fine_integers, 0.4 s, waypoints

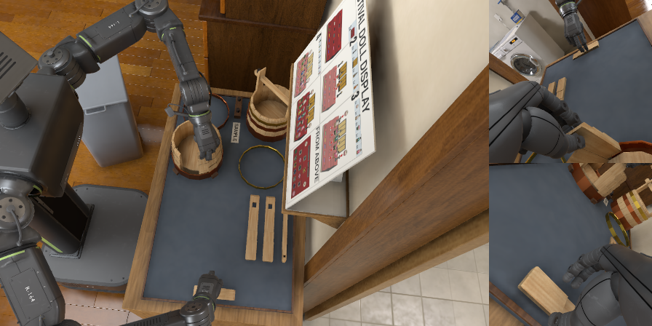R 529 -285 40, 16 0 -99, 0 100 0, 38, tips 13 14 105, 20 64 106, 5 65 105, -8 34 56, -18 33 50. L 468 87 159, -2 -3 -100, -47 88 -2, 2, tips 12 -31 105, 20 -45 106, 5 -47 105, -8 -35 47, -18 -35 43. Base. Camera 571 -463 1183, 2 46 -89, 99 8 6
52935,-28519,4016,54,29858,-30,3794,1273,1390,10456,1995,6408,10556,511,6480,10498,-812,3414,5568,-1816,3293,4969,46802,8677,15936,7565,-30219,459,233,1222,-3080,10498,2012,-4485,10593,509,-4661,10529,-820,-3517,4741,-1826,-3462,4270,0,0,0

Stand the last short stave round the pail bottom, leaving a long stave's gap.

53004,-28462,3890,-69,29808,47,3797,1274,1483,10451,1997,6376,10555,488,6448,10499,-814,3402,5597,-1798,3295,4945,46802,8677,14936,7599,-30207,448,0,1485,-4482,10005,1815,-3699,10288,508,-4122,10299,-832,-3443,4816,-1776,-3388,4333,-22,6,0
